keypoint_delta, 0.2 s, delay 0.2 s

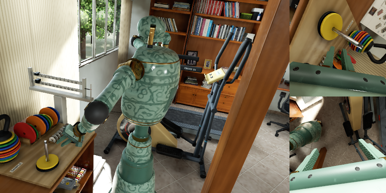R 214 388 1714, 0 100 0, 37 0 93, 110. L -376 704 826, -74 67 -2, -66 -73 -21, 20. Base. Camera 853, 5 41 91, 99 -12 0

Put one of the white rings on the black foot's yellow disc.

R500500500 L392475533533551549618553555 B500500500
